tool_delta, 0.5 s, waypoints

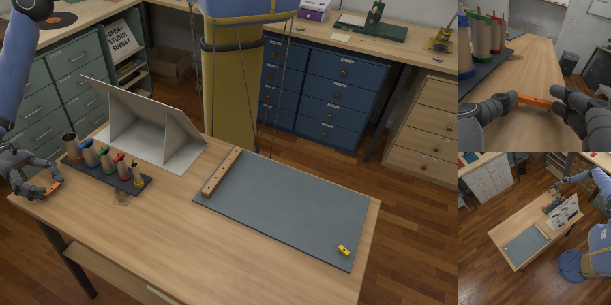R -573 819 677, 84 34 -42, -38 -18 -91, 52, tips 0 -38 177, 15 33 177, -15 39 178. Base. Camera 853, 2 70 72, 100 -3 0

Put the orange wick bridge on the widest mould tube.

R501500501500500500484t500507499i500498500m500491499 B500500500
